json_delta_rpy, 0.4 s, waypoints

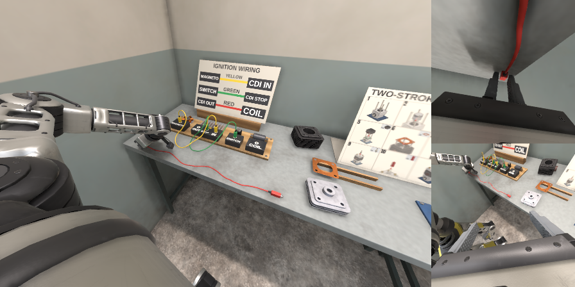R 265 -235 311, 34 69 -64, 88 -48 -5, 110. L 336 616 17, -12 73 -67, -99 -17 0, 20. Base. Head 35 40. Camera 110 48 446, 63 44 -64, 57 -82 0

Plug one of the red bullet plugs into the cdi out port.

{"left": {"position": {"x": 0.1, "y": -0.1, "z": 0.2}, "rotation": {"roll": -0.3, "pitch": 0.4, "yaw": 0.0}, "grip": 0.00}, "base": {"forward": -0.1, "left": 0.0, "turn_left": 0.0}}
